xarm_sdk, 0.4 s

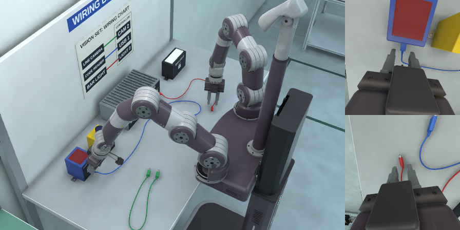R 278 -311 864, -7 16 -98, 93 37 0, 28. L 515 340 903, 32 1 -95, 1 -100 0, 38. Base. Camera -277 1141 2312, 33 -62 -71, -87 -49 2
right.set_servo_cartesian([277.8, -311.4, 863.9, -179.9, -10.3, 111.7])
right.set_gripper_position(250)
left.set_servo_cartesian([515.2, 340.2, 903.0, -179.8, -18.6, 0.4])
left.set_gripper_position(342)
base.move(0.0, 0.0, 0.0)

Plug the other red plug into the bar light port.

right.set_servo_cartesian([272.4, -307.4, 835.4, -179.6, -10.4, 114.4])
left.set_servo_cartesian([515.3, 340.1, 903.0, -179.7, -18.6, 0.5])
base.move(0.1, 0.0, 0.0)
